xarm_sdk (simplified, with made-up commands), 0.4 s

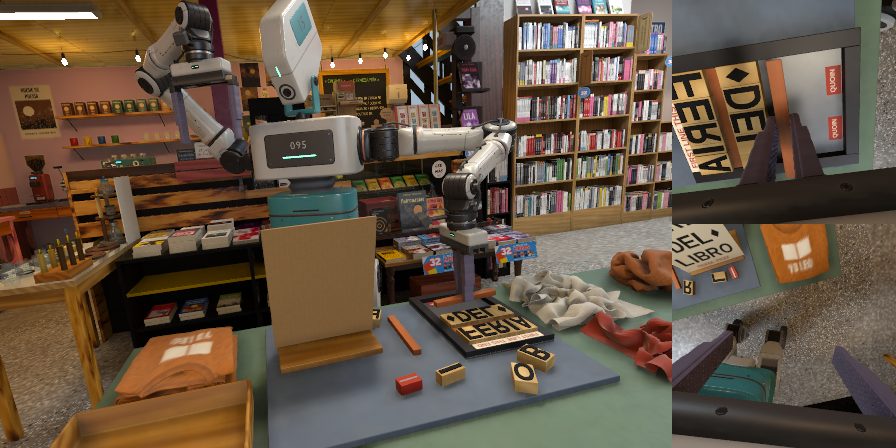R 338 -156 483, 0 0 -100, 0 -100 0, 128. L 305 424 67, -2 4 -100, -92 -39 0, 16. Base. Camera 1127 297 423, -96 -20 -20, -19 98 -8
right.set_servo_cartesian([338.0, -156.4, 483.0, -180.0, 0.0, 0.0])
right.set_gripper_position(850)
left.set_servo_cartesian([304.9, 424.1, 66.8, 179.9, 2.6, -66.8])
left.set_gripper_position(106)
base.move(0.0, 0.0, 0.0)

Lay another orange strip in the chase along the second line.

right.set_servo_cartesian([337.9, -156.6, 483.0, -180.0, 0.0, 0.0])
left.set_servo_cartesian([305.0, 424.2, 45.1, 179.9, 2.6, -66.8])
left.set_gripper_position(74)
base.move(0.1, 0.0, 0.0)
